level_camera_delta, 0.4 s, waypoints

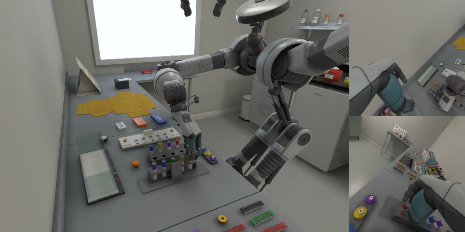R 67 467 699, 2 100 -8, 34 -8 -94, 21, tips 21 37 153, 34 78 154, 9 79 154. L 73 -39 613, 0 100 0, 99 0 16, 36, tips 21 -19 153, 22 -97 154, 8 -54 93. Base. Camera 544, 0 40 92, 100 -1 0

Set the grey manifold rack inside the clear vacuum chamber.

R490455519501506500499t500502500i500500500m500500500 L500500500500500500501t500500500i500500500m500500499 B500500500
